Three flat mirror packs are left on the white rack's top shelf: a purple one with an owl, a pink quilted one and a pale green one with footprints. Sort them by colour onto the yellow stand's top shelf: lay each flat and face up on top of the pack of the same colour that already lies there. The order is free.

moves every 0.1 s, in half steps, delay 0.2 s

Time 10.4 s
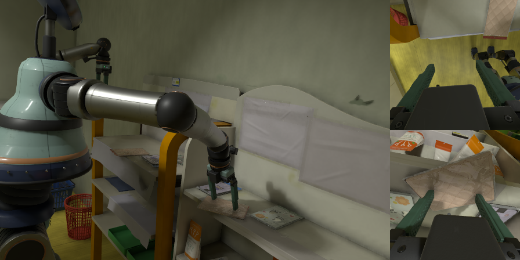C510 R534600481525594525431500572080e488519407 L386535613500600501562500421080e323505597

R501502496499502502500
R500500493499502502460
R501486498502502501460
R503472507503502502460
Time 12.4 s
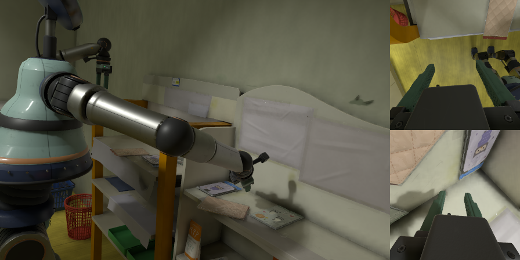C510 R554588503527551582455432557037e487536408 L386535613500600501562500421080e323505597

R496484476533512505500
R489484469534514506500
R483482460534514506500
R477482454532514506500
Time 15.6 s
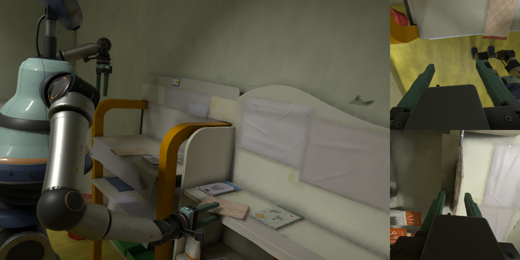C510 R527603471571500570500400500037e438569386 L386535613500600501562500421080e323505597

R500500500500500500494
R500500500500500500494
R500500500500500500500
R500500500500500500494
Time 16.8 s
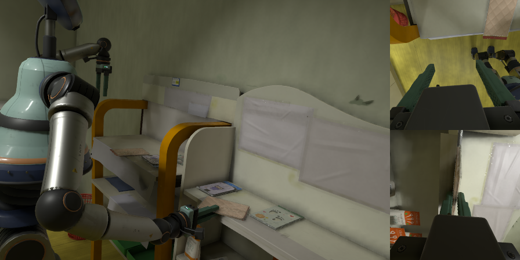C510 R527602471572500570500400500009e437570386 L386535613500600501562500421080e323505597

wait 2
R494502498499498502500
R485496497500496500500
R464488496501492498500
R441480495503486495500e495462468
R417484496504480493500e498450463
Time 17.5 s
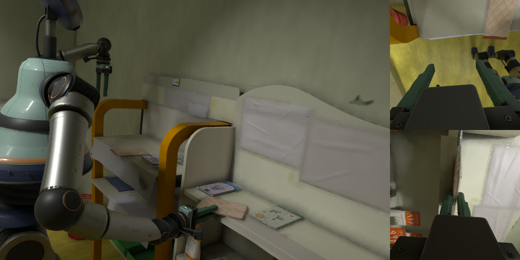C510 R524602471570500571500400500009e436567384 L386535613500600501562500421080e323505597

R400490499506474494500
R390492500506470494500
R391494498504470493500
R390498500504470493500
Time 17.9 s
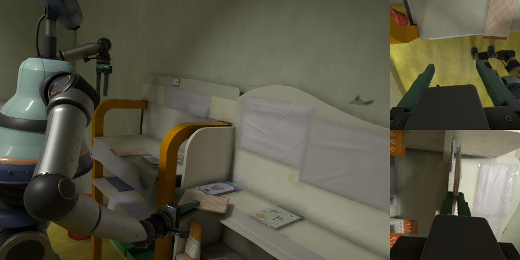C510 R505599470557495582496400497009e436556376 L386535613500600501562500421080e323505597

R389498502504468493500
R389496506503468495500e514474490
R391496513502468494500e516478494
R395494525501466496500
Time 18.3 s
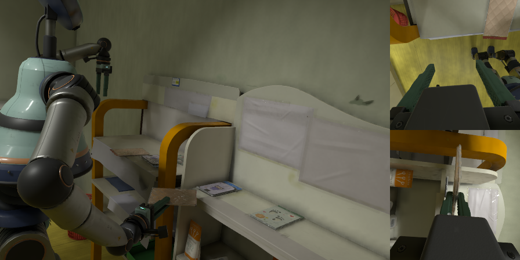C510 R480598470536491593493401493009e437550373 L386535613500600501562500421080e323505597

R401490538501466496500
R413486556498468496500
R427484572496468495500
R441482583493470496500
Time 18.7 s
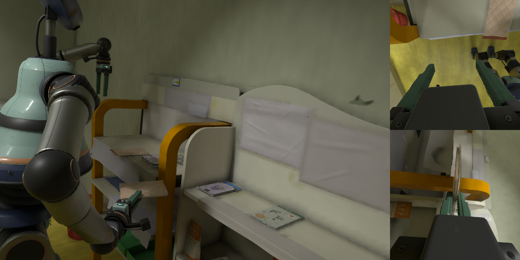C510 R458597477512490599491401491009e440548373 L386535613500600501562501421080e323505597

R453480591493476496500
R463478593491480496500
R471478596491482496500
R477478597491488496500
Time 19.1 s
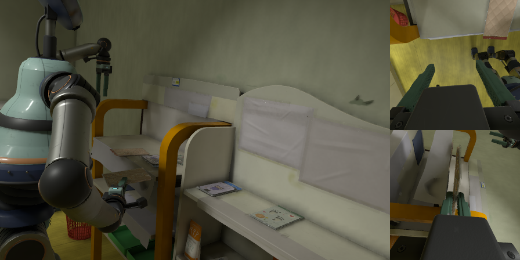C510 R445593496492494599490401493009e446556379 L386535613500600501562501421080e323505597

R480476599488492497500
R480476599488494497500
R482478601486498496500
R482480601486502496500
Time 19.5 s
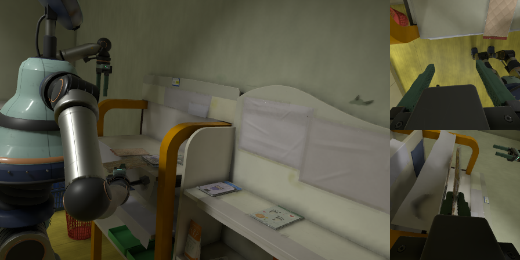C510 R440588517483503599488401501009e454567392 L386535613500600501562501421080e323505597

R480480599486502496500
R480482599484504495500e523548611
R483486599483504496500e511544619
R485486600483504496500e509532625
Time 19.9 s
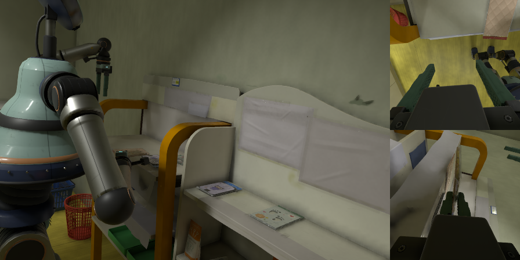C510 R435583539484513598484402511009e461578414 L386535613500600501562501421080e323505597

R489486601483504494500
R495486599483506494500
R499488597482506495500
R498492587482506495500
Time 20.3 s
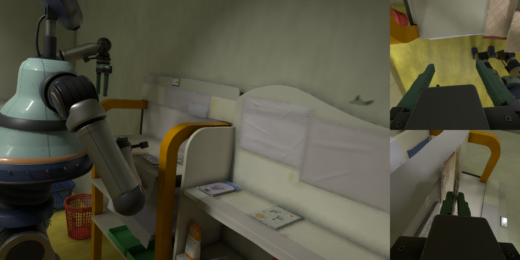C510 R432580561488526596481405524009e463582442 L386535613500600501562501421080e323505597

R499496571486504496500
R499502545492502497500
R501508520497502498500
R501506506498502499500
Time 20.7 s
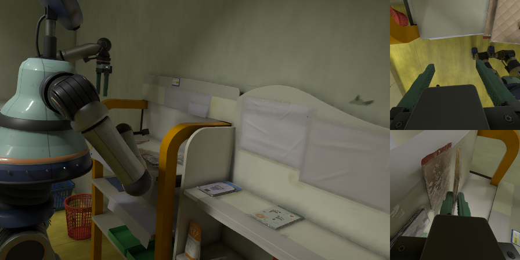C510 R432579579493538592479409536009e462578461 L386535613500600501562501421080e323505597

hold
hold
R503506502
R506514502
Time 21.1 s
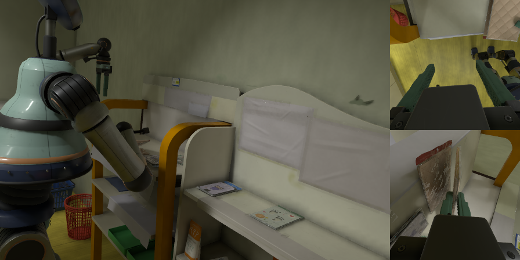C510 R432580580494539592479410537009e462578462 L386535613500600501562501421080e323505597

R506520502503500499500
R506518502503498499520
hold
R502502501
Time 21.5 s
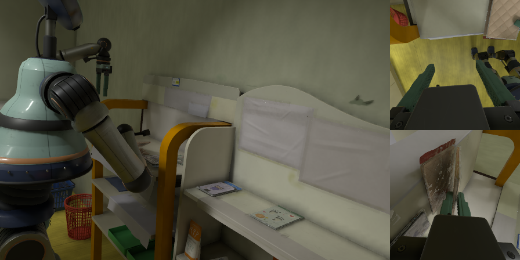C510 R433583580494538592479409536009e462579461 L386535613500600501562500421080e323505597

hold
hold
hold
hold
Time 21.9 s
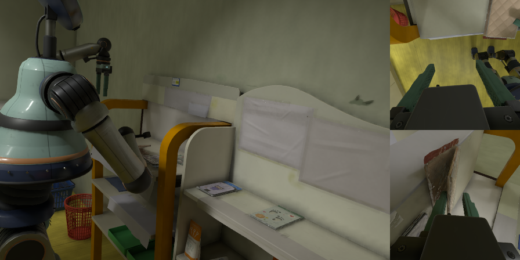C510 R433584581493538592478409536029e462579461 L386535613500600501562500421080e323505597

R501504498495500497500
R502508497487500494500
R502512497479500489500
R503514495474500485500
R506512487478500486500e506486523
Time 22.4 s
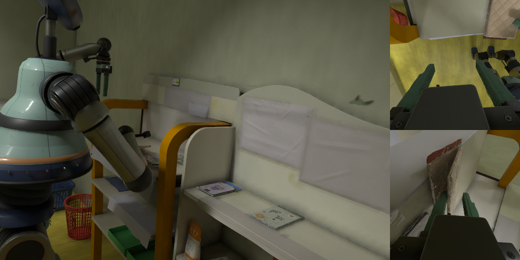C510 R434585580495544589475413542029e464576464 L386535613500600501562500421080e323505597

R509510482485500490500
R513504477
R518496473
R521482468
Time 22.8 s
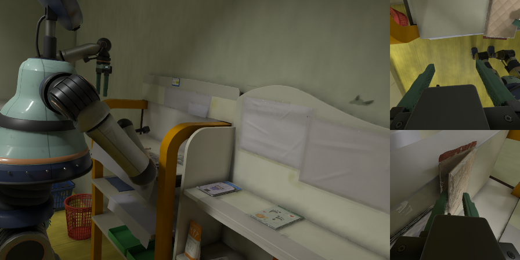C510 R435588577499557582468422554029e466574465 L386535613500600501562500421080e323505597

R520470465
R517468470
R513474480
R507488490
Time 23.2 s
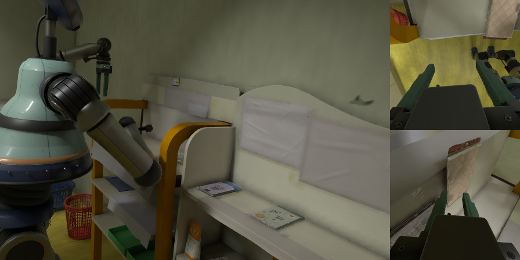C510 R439583570499557582468422554029e470572460 L386535613500600501562500421080e323505597

hold
R500500500
hold
R501498498500500500540
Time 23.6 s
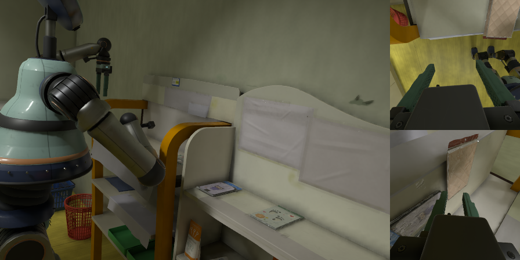C510 R441581568499557582468422554029e472572459 L386535613500600501562500421080e323505597

R504486491498502503540
R510472480496506507540
R519452464493508510538
R526434450491512513500
R532426440490514515500
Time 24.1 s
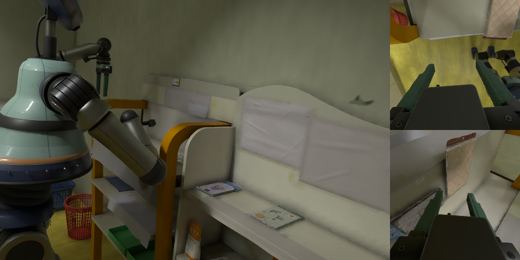C510 R442576565499559581473422556056e474569458 L386535613500600501562500421080e323505597

R535428435491514518500
R542432432490516520500e526470481
R548434431490518520500
R551438429490520520500
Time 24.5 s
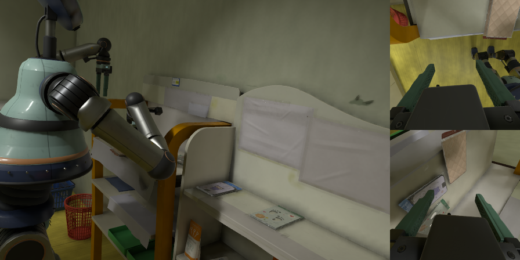C510 R450560551500564577489424564080e481563455 L386535613500600501562500421080e323505597

R556442429488520518500
R560448430490522520500
R568454429489524521500e527458451
R575460432489526521500e527452437
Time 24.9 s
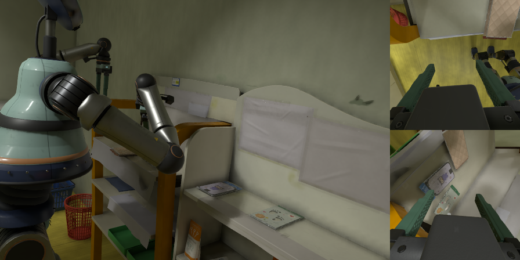C510 R461547536501570572509428569080e487555448 L386535613500600501562500421080e323505597

R579468437490526520500e522448430
R586478442490526520500e514454428
R590486446490526520500
R594500454490528520500
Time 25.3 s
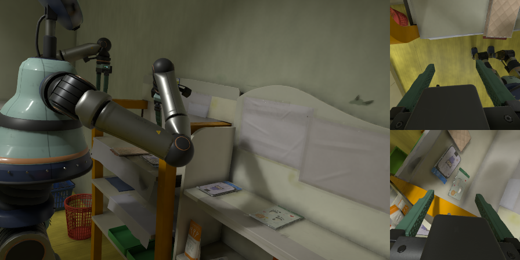C510 R478539521503575566533437570080e491544433 L386535613500600501562500421080e323505597

R596514463487528520500
R593530470487526520500
R591544478487526520500
R583562490486526522500
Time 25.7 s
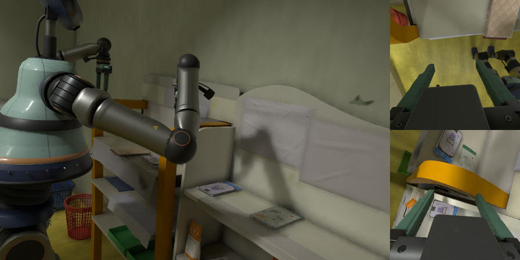C510 R498540511503581558557451566080e491542426 L386535613500600501562500421080e323505597

R575574499484524521500
R564584508484522518500
R555588514485520519500
R548594517485518519500
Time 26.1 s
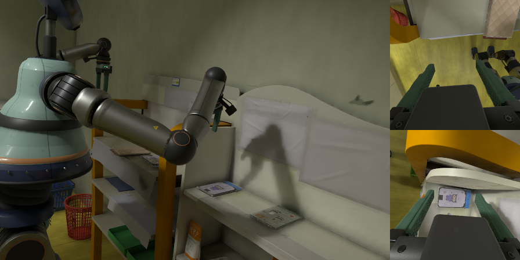C510 R516554509499587549575469558080e491544429 L386535613500600501562500421080e323505597

R542594520485518516500
R536598521485518516500
R535596520486518515500
R527590518487516513500
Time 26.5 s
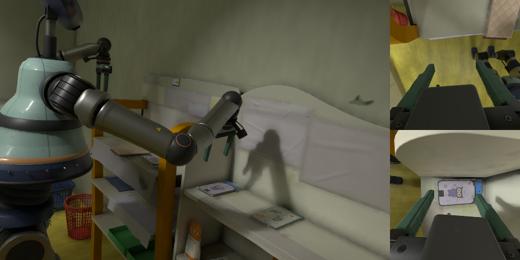C510 R526575513491592539586487550080e491547439 L386535613500600501562501421080e323505597

R518578512489512510500
R510564507494508506500
R505548503
R502532501
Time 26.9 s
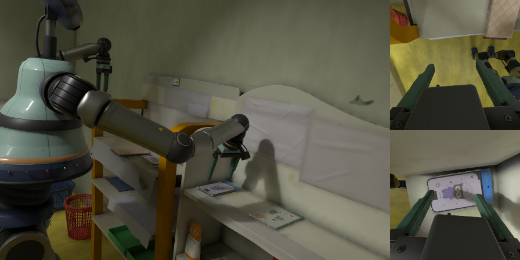C510 R531594516486594531591500541080e490549448 L386535613500600501562500421080e323505597

R501518503
R500508500
hold
hold
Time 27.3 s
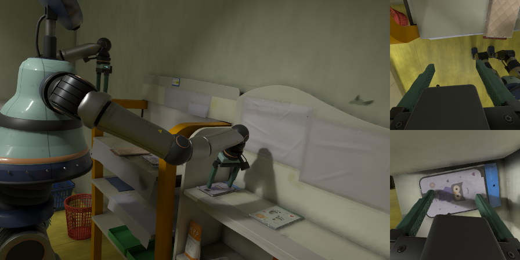C510 R532600517486594531591500541080e489550449 L386535613500600501562500421080e323505597

hold
hold
R500502500
R499508502
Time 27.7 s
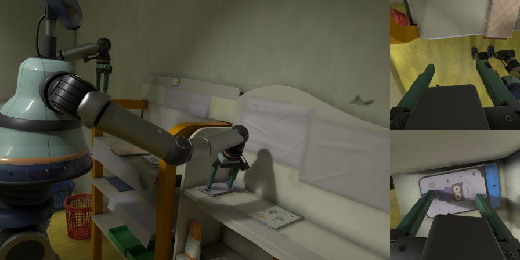C510 R532600517486594531591500541080e489550448 L386535613500600501562500421080e323505597

R499512502
R499514502
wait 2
R499512502
R499512497497496501500
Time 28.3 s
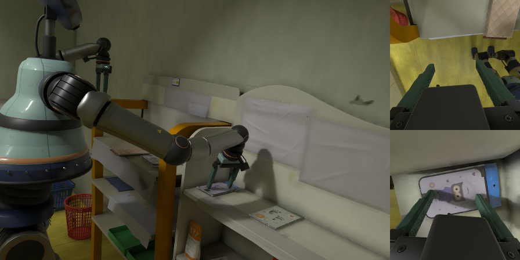C510 R532600517486594532591500540080e489550449 L386535613500600501562500421080e323505597

R498510492499490502500
R498512482500480500500
R494514472499474502500
R494514470497468501500
R493516467497464501500
